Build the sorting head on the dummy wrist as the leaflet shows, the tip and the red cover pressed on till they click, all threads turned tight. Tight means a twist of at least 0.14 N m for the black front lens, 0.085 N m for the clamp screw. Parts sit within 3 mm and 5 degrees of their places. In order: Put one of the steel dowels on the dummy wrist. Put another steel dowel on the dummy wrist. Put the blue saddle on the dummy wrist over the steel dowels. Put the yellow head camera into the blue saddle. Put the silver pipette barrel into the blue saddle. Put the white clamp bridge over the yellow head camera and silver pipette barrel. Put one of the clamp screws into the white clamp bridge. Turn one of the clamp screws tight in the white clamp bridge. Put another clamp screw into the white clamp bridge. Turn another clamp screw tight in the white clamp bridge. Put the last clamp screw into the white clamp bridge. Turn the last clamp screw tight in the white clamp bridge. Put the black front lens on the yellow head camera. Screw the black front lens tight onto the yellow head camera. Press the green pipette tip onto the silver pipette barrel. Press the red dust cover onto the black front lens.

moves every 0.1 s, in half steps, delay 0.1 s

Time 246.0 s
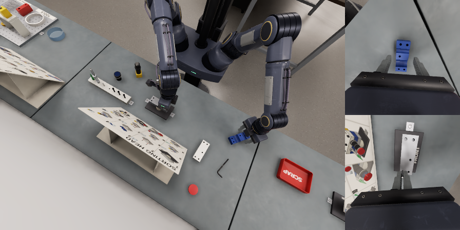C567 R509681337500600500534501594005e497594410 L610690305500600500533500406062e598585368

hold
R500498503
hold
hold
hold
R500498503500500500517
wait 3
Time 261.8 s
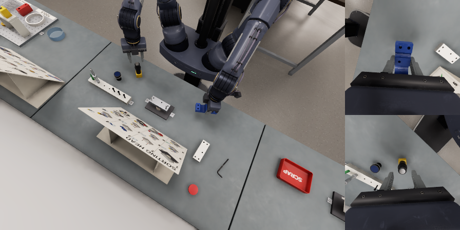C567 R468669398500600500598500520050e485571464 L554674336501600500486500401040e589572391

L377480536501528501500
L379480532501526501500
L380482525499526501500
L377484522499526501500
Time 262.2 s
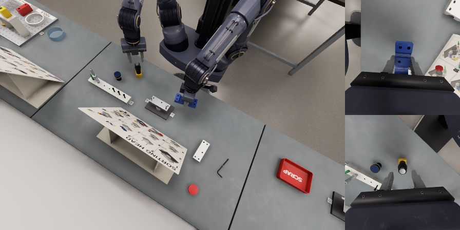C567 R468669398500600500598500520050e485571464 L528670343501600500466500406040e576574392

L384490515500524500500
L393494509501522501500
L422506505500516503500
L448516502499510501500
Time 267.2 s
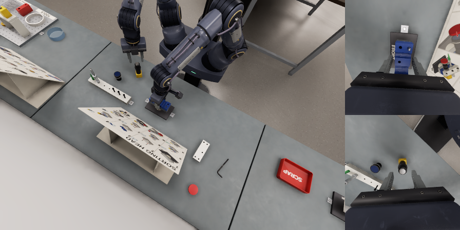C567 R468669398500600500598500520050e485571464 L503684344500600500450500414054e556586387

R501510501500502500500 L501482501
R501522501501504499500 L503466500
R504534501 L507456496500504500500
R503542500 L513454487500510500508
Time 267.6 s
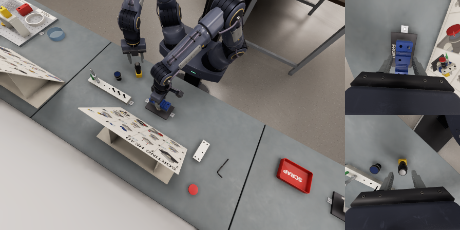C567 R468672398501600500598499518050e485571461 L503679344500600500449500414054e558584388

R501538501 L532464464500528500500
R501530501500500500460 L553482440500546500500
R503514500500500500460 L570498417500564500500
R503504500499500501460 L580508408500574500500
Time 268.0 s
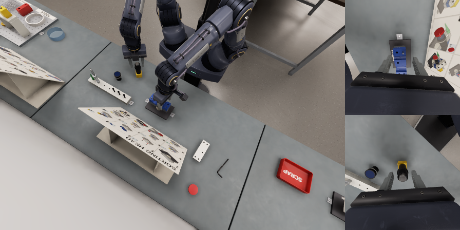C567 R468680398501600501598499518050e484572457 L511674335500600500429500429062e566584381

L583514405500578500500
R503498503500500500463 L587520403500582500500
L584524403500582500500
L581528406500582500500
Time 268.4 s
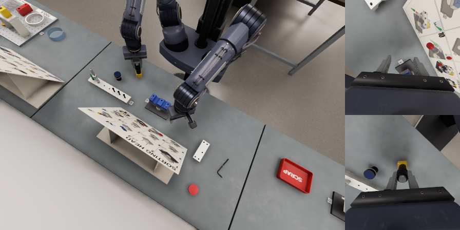C567 R468680398500600500598500518027e484572457 L529677314500600501402500480062e576588368

L580532408499580501500
L581536406499580501500
L574538416500568500500
L560536430499552499500
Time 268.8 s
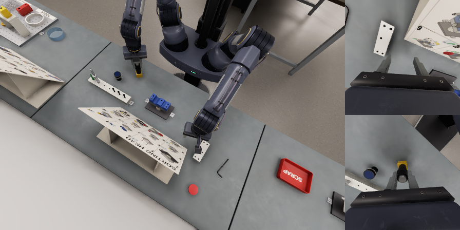C567 R469680398501600500598499518027e484572457 L546685294500600501407500538062e584599355

L542526452497530500500
L529518467497516500500
R500498503 L514508486
L506502497
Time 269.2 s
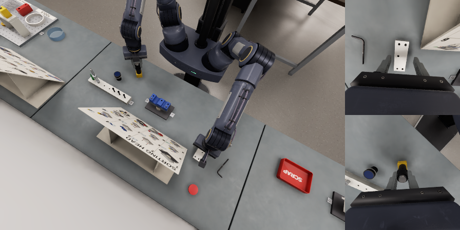C567 R469680398500600500598499518027e484572457 L554690284500600500417500556062e586604350

L501498501500500500500
hold
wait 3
L497496503
hold
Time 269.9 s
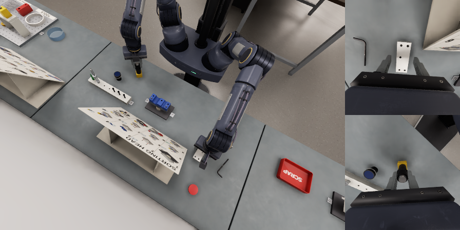C567 R468680398500600500598499518027e484572457 L555690284500600500417500556062e586604350

hold
hold
R500482500
R503464497497496503500
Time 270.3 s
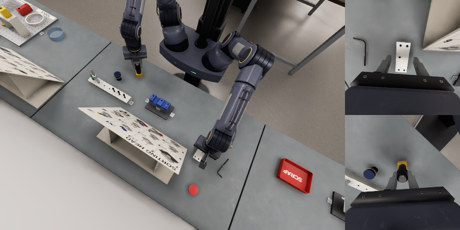C567 R468680398500600500598499518027e484572457 L554690284500600500417500556062e586604350

R510450487489480509500
R517446477480462514500
R524454464473446524500
R529464456471434533500
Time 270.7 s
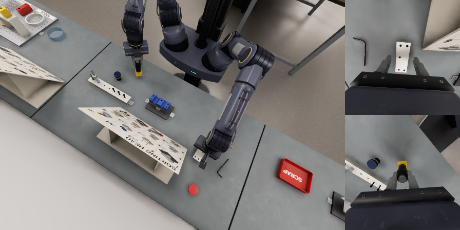C567 R471670394494599490593510536027e486570468 L554690284500600500417500556062e586604350

R532470450471428541500
R532476450471430547500
R534482452474432553500
R534484452478434557500
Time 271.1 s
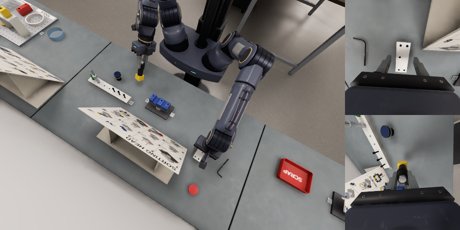C567 R476665385478591465561541568027e487570472 L554690284500600500417500556062e586604350

R532488456482442558500e531492471
R531490457485450558500e545488460
R532492459489454562500e549492444
R531494457489456571500
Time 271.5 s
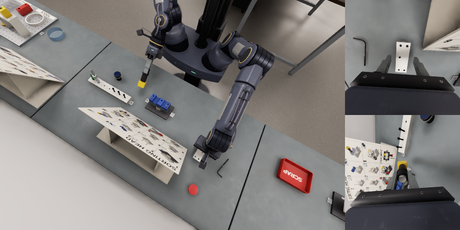C567 R483662374465572440505566575027e493568468 L554690284500600500417500556062e586604350

R532494456489458576500
R535494456491462578500
R538500456492466582500
R538506456495472585500
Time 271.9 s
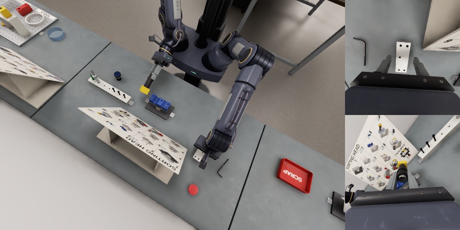C567 R490662365454544423448557564027e505569450 L554690284500600500417500556062e586604350

R536514457495480585500e625568373
R534522463495488579500
R528532474496492564500
R517540486499498541500
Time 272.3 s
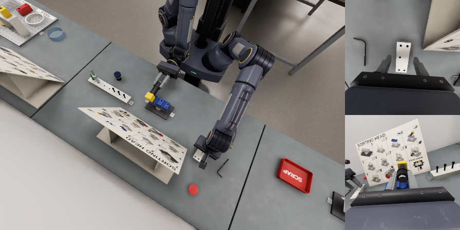C567 R499666355450508414414511550027e536587420 L555690284500600500417500556062e586604351

R506536494499500518500
R500524500499500507500
R499512501
R500506503
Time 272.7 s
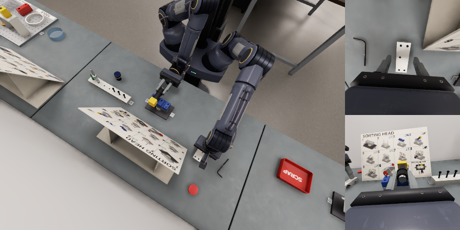C567 R501673353450500413413500550027e541596413 L554690284500600500417500556062e586604351

hold
hold
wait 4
R497500503
R497504503
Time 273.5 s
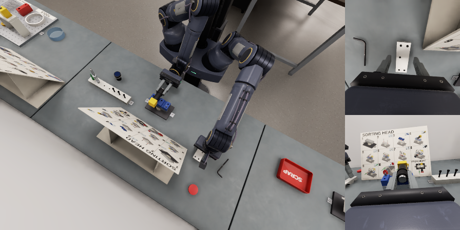C567 R501674353450500413413500550027e541596413 L555690284500600500417500556062e586604350

R497506503499500499500
R500508503
R500508503
R501508504
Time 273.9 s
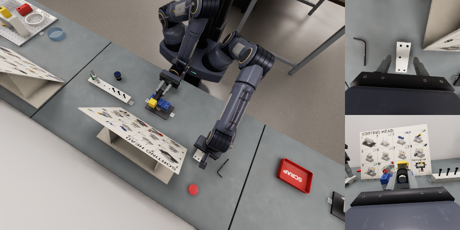C567 R501676353450500413413501550027e542598411 L555690284500600500417500556062e586604350

R500508506
R499508504
R499508501
R500508500
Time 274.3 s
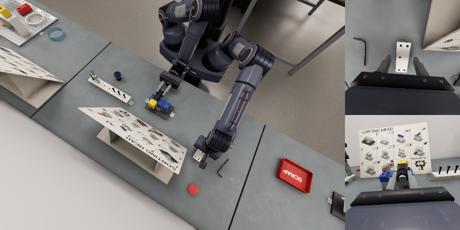C567 R501678353450500413413501550027e542600410 L555690284500600500417500556062e586604350

R500508503
R500508503
hold
R499502501
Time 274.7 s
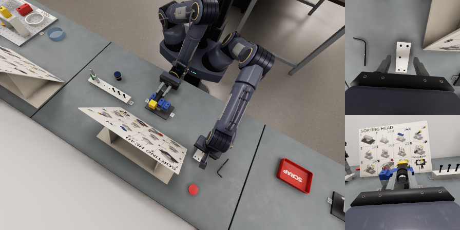C567 R501679353450500413413501550027e543602408 L555690284500600500417500556062e586604350

hold
R500498503500500500500
hold
hold
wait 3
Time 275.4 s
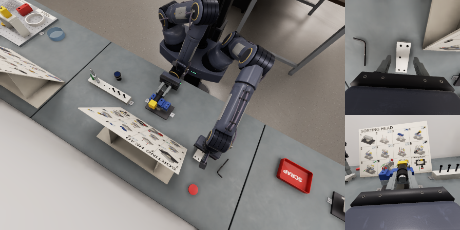C567 R501679353450500413413500550027e543602409 L555690284500600500417500556062e586604350

R499500501500500500513
hold
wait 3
R499498504
R499494504
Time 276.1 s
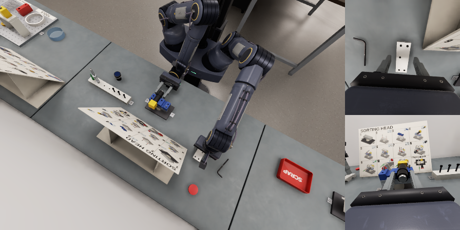C567 R501679353450500413413500550040e543602408 L555690284500600500417500556062e586604350

R500480503
R497464503500500497500
R489448506500500489500
R476444507500502475486
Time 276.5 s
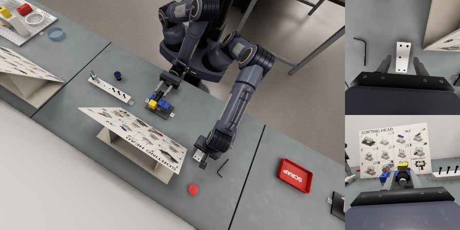C567 R500674353450501413413502550040e539594414 L555690284500600500417500556062e586604350

R452458512500504452500
R432474517498508431500
R418484523498514419500
R414490525498520414500
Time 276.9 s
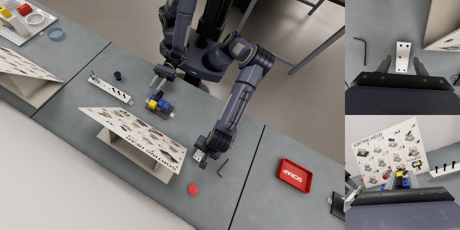C567 R489667356450521416423535554026e514577429 L554690284500600500417500556062e586604350

R411492525498528411500
R413492526501532414500
R420492525504536422500e451482589
R428494525505536432500e486488557
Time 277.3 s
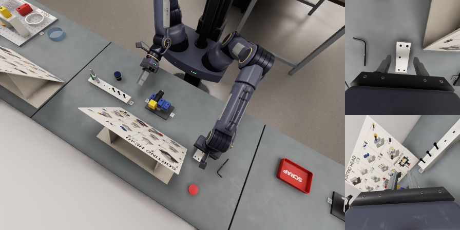C567 R470665360456551426471570565026e494571451 L554690284500600500417500556062e586604350

R449494517502530446500e507492530
R470494510501520467500e517496506
R480498509503514480500e524496493
R482496507503512483500e520498491
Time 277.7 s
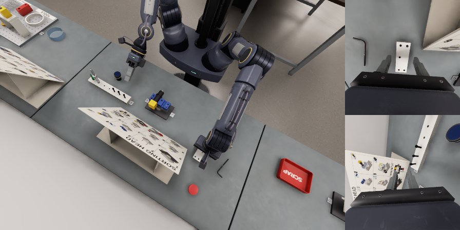C567 R460664363463567436509572569026e496569455 L554690284500600500417500556062e586604350

R480494506501514484500e501500499
R480496506501514484500e477504506
R480500509503514483500e461506514
R482498510503512483500e459508516
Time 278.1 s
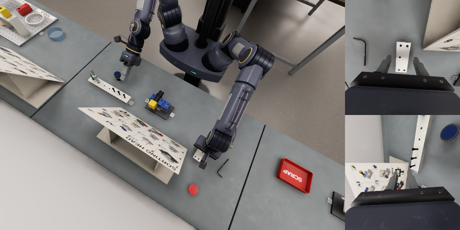C567 R455663364465572440525569568026e493570456 L554690284500600500417500556062e586604350

R480496511503514483500
R462494516507528470500
R441490520510546456500
R427486526512558448500
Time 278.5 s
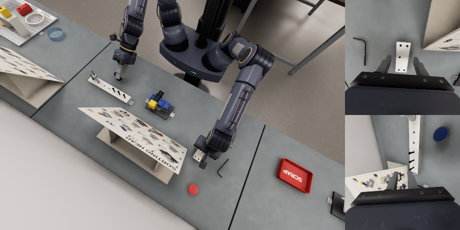C567 R450663366468578447542562566026e486571459 L554690284500600500417500556062e586604351

R425486527517564446500
R421482529521572448500
R418480529525576452500
R421480529527574459500
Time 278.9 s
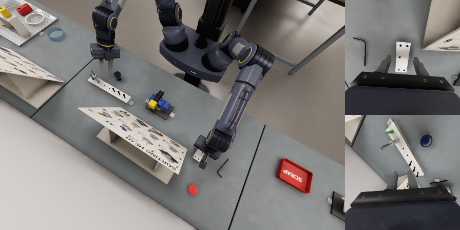C567 R431659372484595473591525534026e476577450 L554690284500600500417500556062e586604351

R428482527525570469500
R442488524524558479500
R459496519520542486500
R475502511513526493500
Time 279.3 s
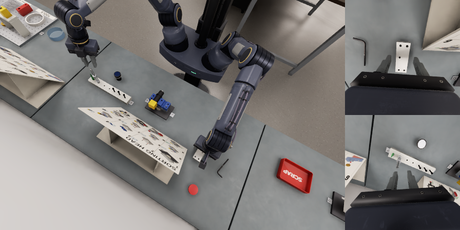C567 R417656377498600496600501490026e469586436 L554690284500600500417500556062e586604351

R490508504506510497500
R497508503
R500508503
hold
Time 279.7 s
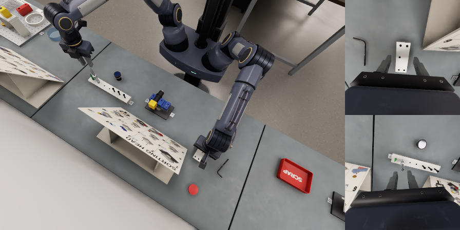C567 R414658377501600500598499482026e468588434 L554690284500600500417500556062e586604351

hold
hold
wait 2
R504498501
hold
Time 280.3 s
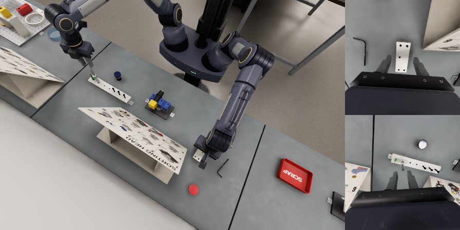C567 R414658377500600500598500483026e468588434 L554690284500600500417500556062e586604351

hold
hold
R501516501
R503534503
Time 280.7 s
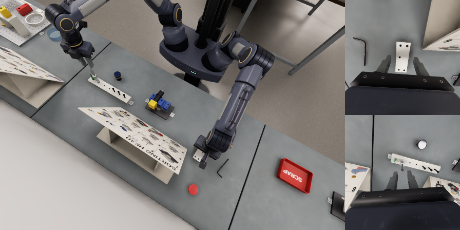C567 R415659377500600500598500483026e468588434 L554690284500600500417500556062e586604351

R503550503
R503554503
R501550501
R501540501
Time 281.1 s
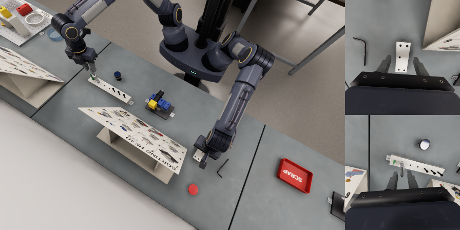C567 R415669377500600500598500483026e467590433 L554690284500600500417500556062e586604351

R501522501
hold
hold
R501498501501500501474
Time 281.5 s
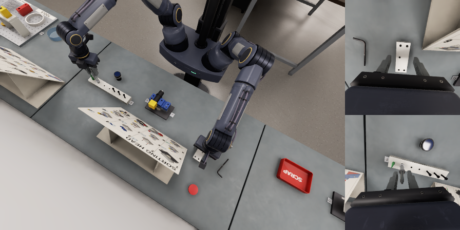C567 R415674377500600500598500483026e466590432 L554690284500600500417500556062e586604351

hold
R501498501
hold
hold
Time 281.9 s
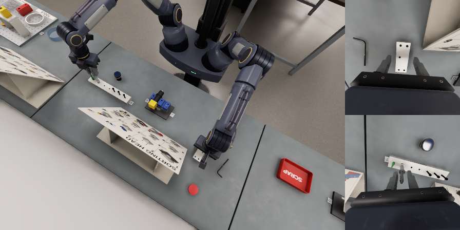C567 R415674377500600501598500483016e467590432 L554690284500600500417500556062e586604351

hold
hold
hold
R501482501
R501464501
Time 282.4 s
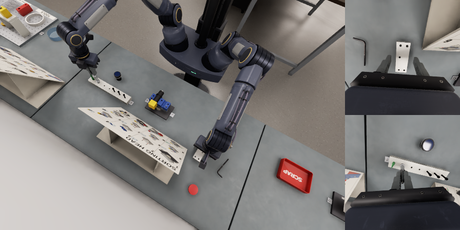C567 R415674377500600501598500483008e467590432 L554690284500600500417500556062e586604351

R503444503
R508436500496494501500
R527438493489478506500
R549452487482460513500
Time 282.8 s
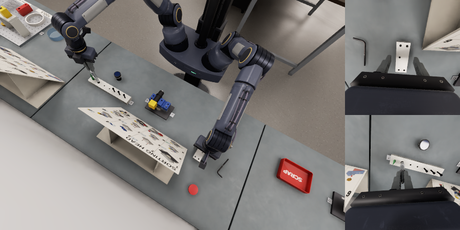C567 R416662377499600498599501486008e470586437 L554690284500600500417500556062e586604351

R571466480476442524500
R587476474472428531500
R592484472473426538500
R593490471476426544500
